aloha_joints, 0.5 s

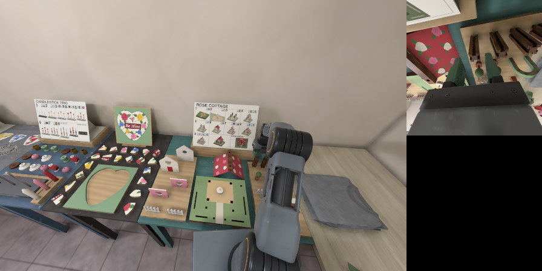R joints 22 47 79 0 54 -15, 567 -201 123, 0 1 -100, -13 -99 -1, 42. Torso joints 550. Base. Camera 24 163 766, 75 -3 -66, -4 -100 0
[0.380, 0.821, 1.385, 0.008, 0.935, -0.254, 0.45, 0.550, 0.000, 0.000, 0.000]

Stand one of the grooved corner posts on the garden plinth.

[0.378, 0.875, 1.390, -0.002, 0.873, -0.226, 0.45, 0.550, 0.000, 0.000, 0.000]
